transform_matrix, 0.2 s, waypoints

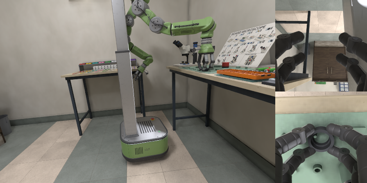R 388 -399 841, 0 0 -100, 7 100 0, 15, tips 19 -16 146, 18 15 146, -18 17 146, -18 -16 145. L -12 204 732, -67 8 -74, -11 -99 0, 50, tips 18 33 147, 18 -33 147, -18 -33 147, -18 33 147. Base. Camera -150 -1167 943, 11 96 -26, 99 -14 -8
right matrix: -0.998 0.067 0.000 0.388 0.067 0.998 0.002 -0.399 0.001 0.002 -1.000 0.841; gripper: 0.015; thumb: 0.019 -0.016 0.146; index: 0.018 0.015 0.146; middle: -0.018 0.017 0.146; ring: -0.018 -0.016 0.145
left matrix: 0.736 -0.108 -0.669 -0.012 -0.077 -0.994 0.076 0.204 -0.673 -0.005 -0.740 0.732; gripper: 0.050; thumb: 0.018 0.033 0.147; index: 0.018 -0.033 0.147; middle: -0.018 -0.033 0.147; ring: -0.018 0.033 0.147
base: 0.000 0.000 0.000

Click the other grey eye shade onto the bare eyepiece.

right matrix: -0.998 0.067 0.000 0.388 0.067 0.998 0.002 -0.400 0.001 0.002 -1.000 0.845; gripper: 0.000; thumb: 0.019 0.003 0.137; index: 0.018 -0.011 0.133; middle: -0.018 -0.011 0.132; ring: -0.018 0.011 0.132
left matrix: 0.736 -0.108 -0.668 -0.012 -0.078 -0.994 0.075 0.204 -0.672 -0.003 -0.740 0.732
